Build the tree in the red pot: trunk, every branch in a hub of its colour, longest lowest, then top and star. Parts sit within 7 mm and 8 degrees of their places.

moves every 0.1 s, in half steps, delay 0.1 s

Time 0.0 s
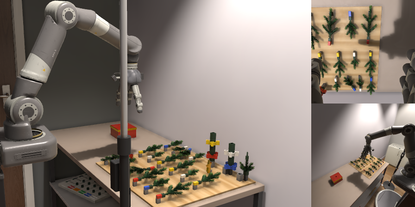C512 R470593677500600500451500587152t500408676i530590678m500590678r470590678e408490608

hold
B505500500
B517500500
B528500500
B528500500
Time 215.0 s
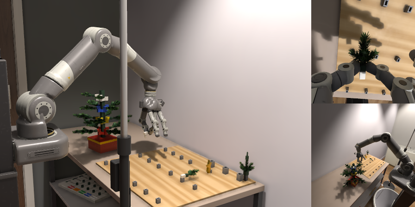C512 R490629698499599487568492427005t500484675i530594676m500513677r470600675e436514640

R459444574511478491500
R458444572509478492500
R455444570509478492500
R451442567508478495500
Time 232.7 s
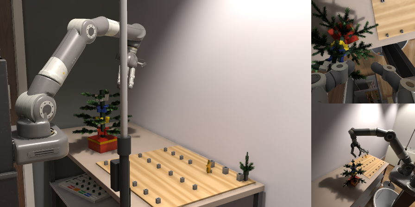C512 R455575715473595485529493404030t500472676i530618663m500525678r470624657e420505642

R534500438502464492500i500503497
R534500435501464494500
R535502440501464494500i500505496
R536502441503462493500i500506495
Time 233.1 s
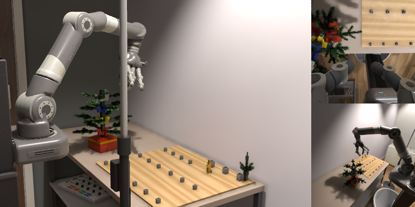C512 R463575700483597481554493416030t500472676i530615665m500525678r470624657e418499633

R536502441504462495500
R539502442502464496500i500505496
R540504443502464496500i500505496
R541506445502464496500i500505496
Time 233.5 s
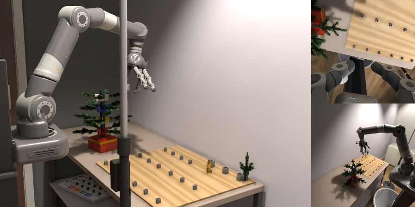C512 R472576687492598480576493435030t500472676i530619662m500525678r470624657e416494624

R542506447503464498500i500503497
R543506449503464498500
R544508450502464499500i500502498
R544508450502464499500
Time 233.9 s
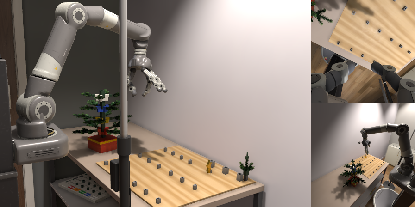C512 R481577675499598482591493459030t500472676i530623658m500525678r470624657e415490617

R547508451501464497500
R548510453501464497500
R548510457502464499500
R550512456502462499500
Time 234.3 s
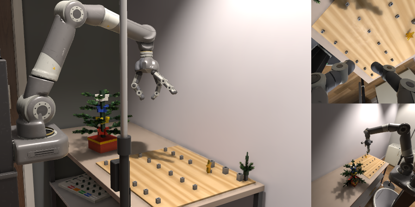C512 R492580664505598483599492487030t500472676i530625657m500525678r470624657e415489613

R553512456500462500500
R551512458500464500500
R553514461499464498500
R553516461499464498500
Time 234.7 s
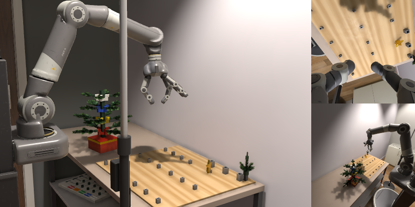C512 R503582655509599486598493516030t500472676i530625657m500525678r470624657e418490609

R553516464499464498500e525508484
R557516466499462498500
R557516466498462497500
R556518469498464497500
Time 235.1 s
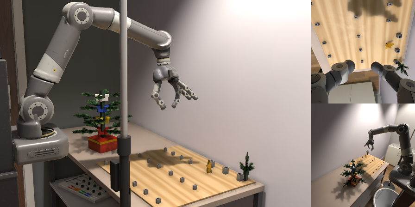C512 R516586646514598489589493544030t500472676i530625657m500525678r470624657e424491606

R559520469498464497500
R562520470498464497500
R560520471498464497500
R559522474498464497500
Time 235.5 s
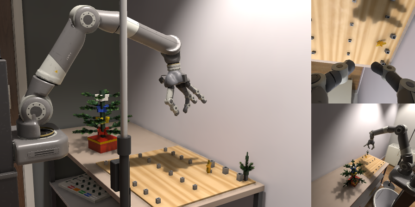C512 R529590639518598491573492568030t500472676i530625657m500525678r470624657e431495604

R560522475497464495500
R563522476497464492500
R564524478498464494500
R565524479498464494500
